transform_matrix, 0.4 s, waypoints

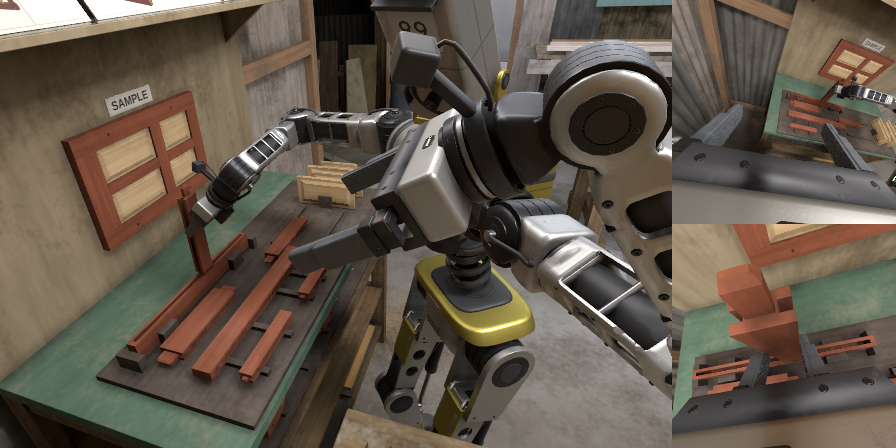R 533 -315 1024, 56 -39 -73, -58 -82 0, 40. L 344 328 1363, 65 -55 -52, -59 -80 10, 110. Base. Camera 423 644 1548, -21 -83 -51, -96 27 -5
right matrix: 0.596 -0.579 0.557 0.533 -0.427 -0.815 -0.392 -0.315 0.681 -0.004 -0.733 1.024; gripper: 0.040
left matrix: 0.469 -0.595 0.653 0.344 -0.245 -0.798 -0.551 0.328 0.848 0.098 -0.520 1.363; gripper: 0.110
base: 0.000 0.000 0.000

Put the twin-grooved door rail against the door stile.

right matrix: 0.594 -0.579 0.558 0.533 -0.426 -0.815 -0.392 -0.315 0.682 -0.005 -0.732 1.015; gripper: 0.030
